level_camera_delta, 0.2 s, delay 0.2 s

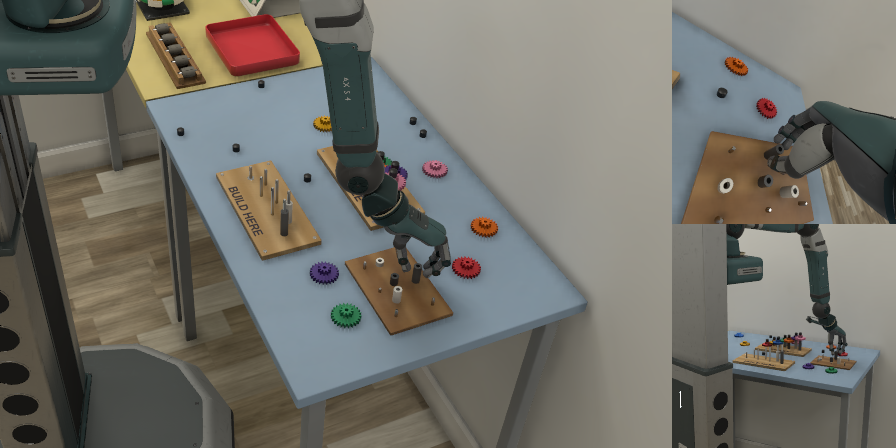R 198 1051 1061, 0 100 0, 100 0 -10, 20, tips 15 29 124, 24 65 126, 7 64 125. Base. Camera 1096, 4 67 74, 100 -6 0

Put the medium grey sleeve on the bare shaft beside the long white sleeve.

R498500501500500500490t500505500i500494499m500496500 B500500500
